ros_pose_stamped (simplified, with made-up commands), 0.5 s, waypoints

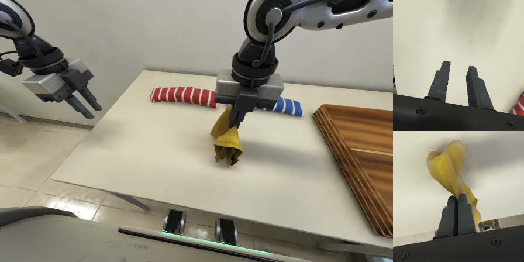R 345 -49 158, 0 0 -100, -3 -100 0, 2. L 347 349 142, -1 -9 -100, 100 -3 0, 25. Base. Head 9 51. Camera 115 11 400, 62 9 -78, 15 -99 0
right_pose: {position: {x: 0.3447, y: -0.0487, z: 0.1583}, orientation: {x: 1.000, y: -0.016, z: -0.001, w: 0.002}}
right_gripper: {position: 0.0024}
left_pose: {position: {x: 0.3468, y: 0.3486, z: 0.1424}, orientation: {x: 0.718, y: 0.695, z: -0.035, w: 0.032}}
left_gripper: {position: 0.0247}
base: {forward: 0.0000, left: 0.0000, turn_left: 0.000}
head: {pan: 0.150, tilt: 0.898}

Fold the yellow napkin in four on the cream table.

right_pose: {position: {x: 0.3468, y: -0.1250, z: 0.1592}, orientation: {x: 1.000, y: -0.016, z: -0.002, w: 0.003}}
right_gripper: {position: 0.0000}
left_pose: {position: {x: 0.3467, y: 0.3485, z: 0.1425}, orientation: {x: 0.718, y: 0.695, z: -0.034, w: 0.032}}
head: {pan: 0.149, tilt: 0.896}
